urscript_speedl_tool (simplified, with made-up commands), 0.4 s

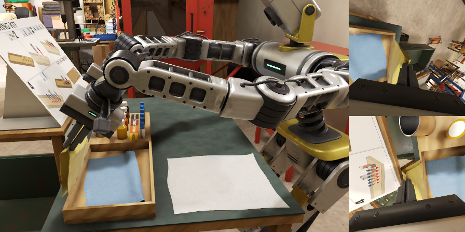R -247 278 740, -59 79 -15, 79 60 9, 2. L -223 278 539, -61 78 11, -79 -60 -9, 3. Base. Camera 453, 0 37 93, 100 1 0

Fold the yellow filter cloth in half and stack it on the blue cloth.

right: speedl(in_tool([0.004, 0.044, 0.011, 0.00, -0.04, -0.05]), a=5)
right: rq_move(255)
left: speedl(in_tool([0.002, -0.051, 0.007, -0.01, 0.02, -0.03]), a=5)
left: rq_move(244)
set_base([0.000, 0.000, 0.000])
